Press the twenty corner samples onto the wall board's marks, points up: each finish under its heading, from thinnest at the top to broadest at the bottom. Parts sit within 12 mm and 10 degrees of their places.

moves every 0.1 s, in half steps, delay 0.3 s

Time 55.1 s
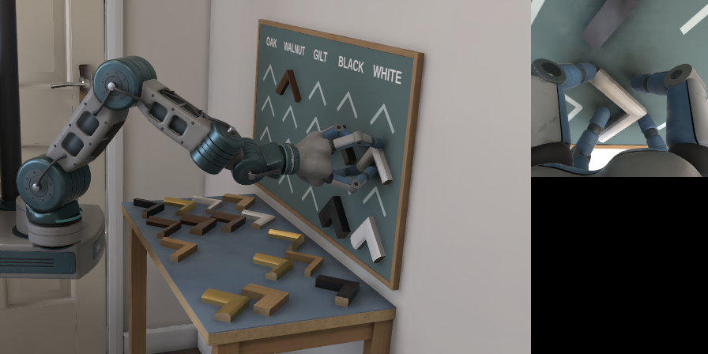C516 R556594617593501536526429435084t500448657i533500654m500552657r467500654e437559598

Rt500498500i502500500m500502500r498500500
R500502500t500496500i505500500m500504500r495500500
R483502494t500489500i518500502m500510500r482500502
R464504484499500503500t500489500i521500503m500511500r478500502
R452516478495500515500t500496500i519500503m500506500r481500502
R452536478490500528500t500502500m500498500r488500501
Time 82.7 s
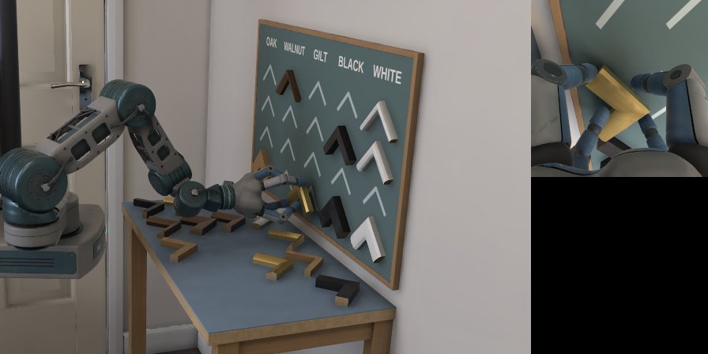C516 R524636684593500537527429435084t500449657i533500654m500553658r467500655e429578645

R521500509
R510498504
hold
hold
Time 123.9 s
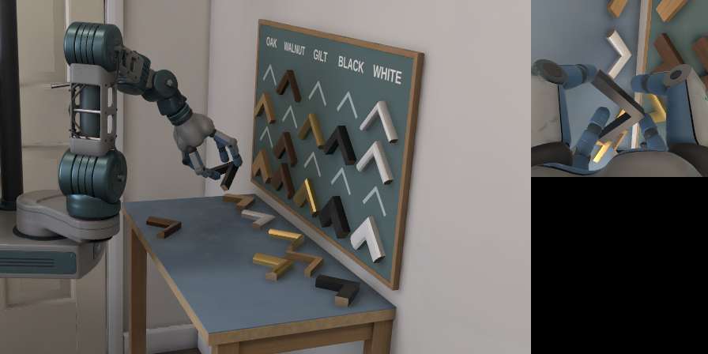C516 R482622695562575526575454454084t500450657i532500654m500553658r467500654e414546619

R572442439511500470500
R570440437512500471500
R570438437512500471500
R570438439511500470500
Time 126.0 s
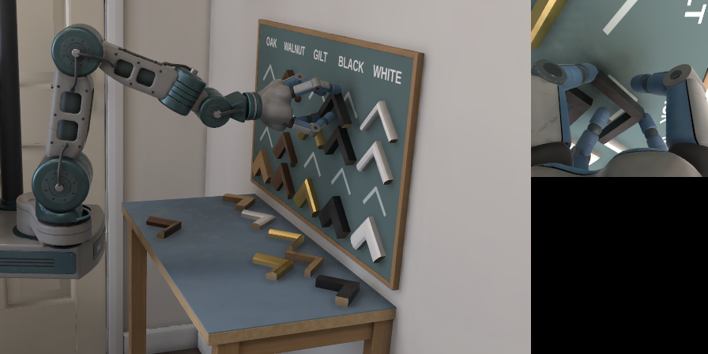C516 R537573650593499537525430434084t500450657i532500654m500553658r467500654e411547612

R523500508
R512500504
hold
hold
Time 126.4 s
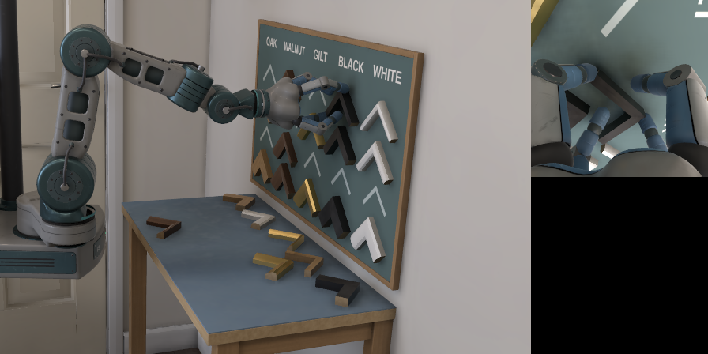C516 R542573653593501536526429435084t500449657i532500654m500553658r467500654e415547614

Rt500510498m500485497
R504502500t500503500m500495500
Rt500499500i501500500m500501500r499500500
R500500500t500497500i503500500m500503500r497500500
R482500492t500495500i506500500m500505500r494500500
R461504488499500503500t500488500i522500503m500511500r479500503
R445522496494500513500t500493500i522500503r478500503
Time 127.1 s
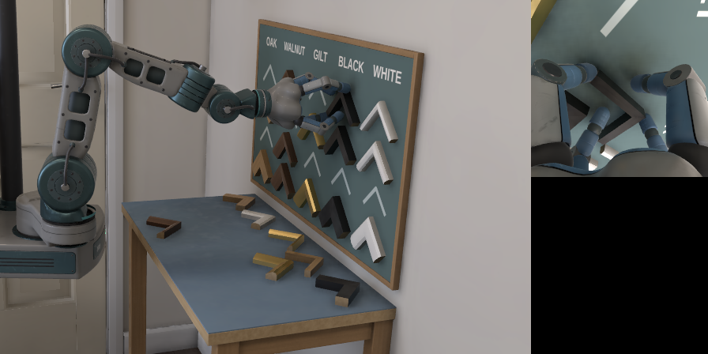C516 R542573653593501536526429435086t500449657i532500654m500554658r467500654e416547614

R441546513489498526500t500498500i518500503m500503500
R438560527487498533500i509500501m500496500r490500501
R436566534487500533500i505500500
R436568539486500534500
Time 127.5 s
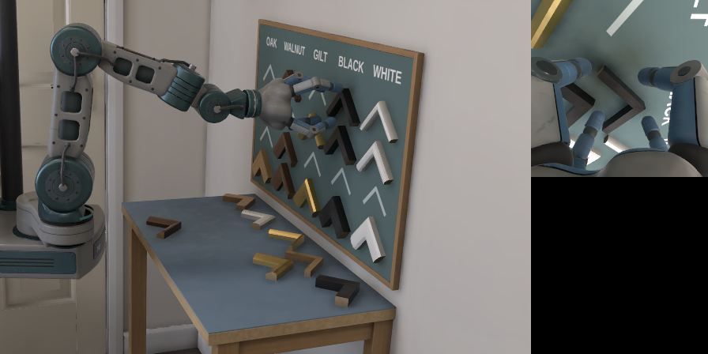C516 R533576652593507536530429436106t500439657i552500657m500564658r448500657e406546612

R435570541486498536500
R433568542486500536500
R431568543486500534500
R431568543486498534500
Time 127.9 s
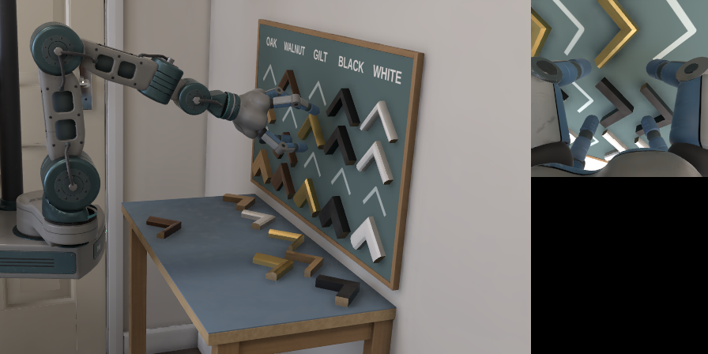C516 R520591659588532534547432443100t500441658i559500657m500560658r442500658e399547610

R430570541486498536500e522498500
R427568542486500536500
R425566543486500534500
R425564545486498534500
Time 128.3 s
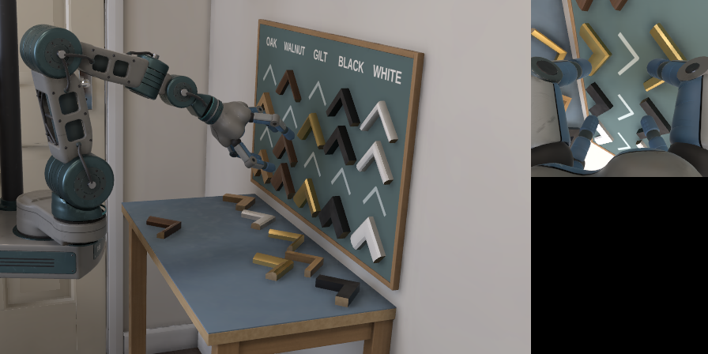C516 R507604666579553531561439449099t500441658i559500657m500559658r442500658e399547607

R426566541486498536500
R423564540486500536500
R421562540486500534500
R421558540486498534500
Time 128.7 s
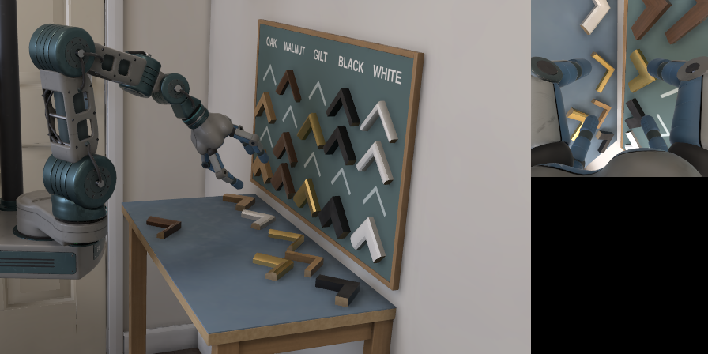C516 R489621676561575524576453456099t500441658i559500657m500559658r442500658e407547610

R421556538486498536500
R421556538486498536500
R421556538486498536500
R422554536488498535500
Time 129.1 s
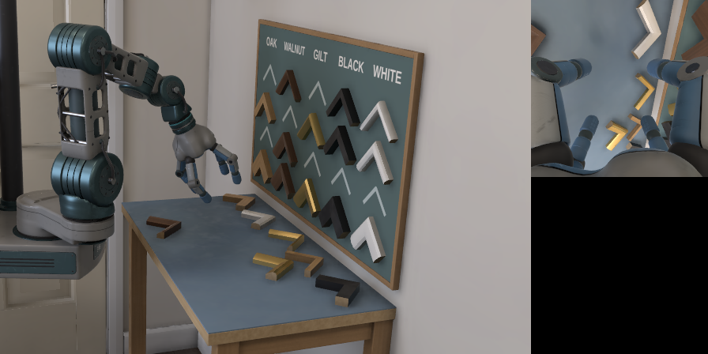C516 R474632683543588517585466459099t500441658i559500657m500559658r442500658e412546616

R424552531488498535500
R431550526488498535500
R440546522487500533500
R463528515492500523500
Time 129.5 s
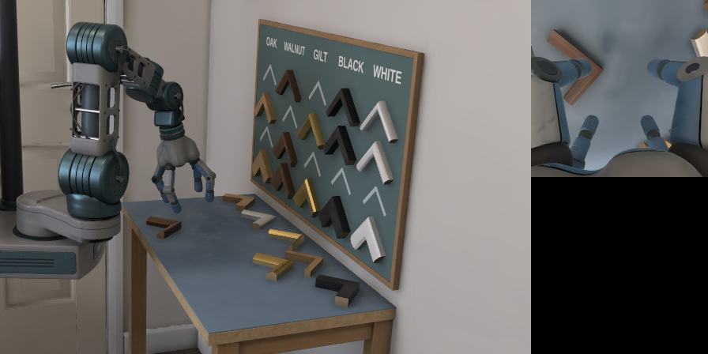C516 R455645691517598507592487463099t500441658i559500657m500559658r442500658e419547630

hold
hold
R502500499
hold
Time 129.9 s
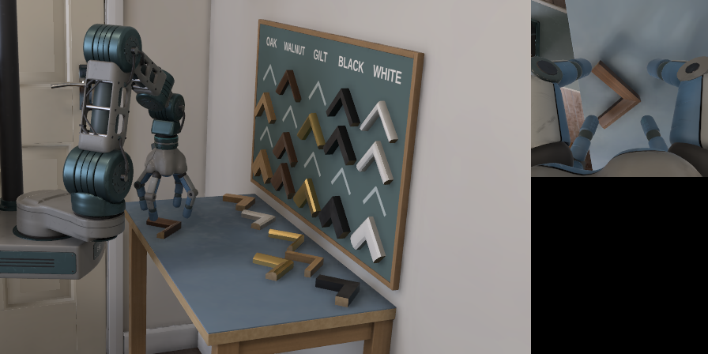C516 R444653694499600500593500463099t500441658i559500657m500559658r442500658e423548638

R500508500
R500522500502500499500
R500532500
R499534498
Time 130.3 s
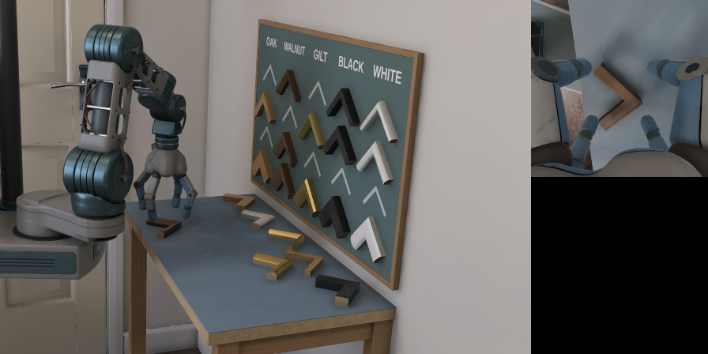C516 R444653695498600500593502463099t500441658i559500657m500559658r442500658e423548639

R500526500
R500512500
hold
hold
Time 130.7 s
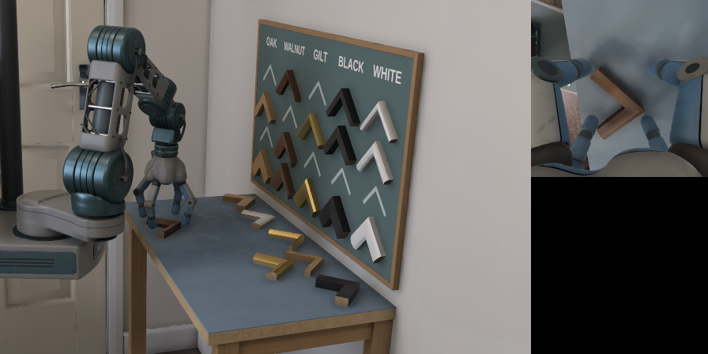C516 R444659695499600501593501463099t500441658i559500657m500559658r442500658e424549641

hold
Rt500506500i494500501m500495500r506500500
Rt500512500i488500501m500488500r512500500
R499500498499498498500t500512500i488500500r512500500
Rt500502500i499500500m500498500r501500500
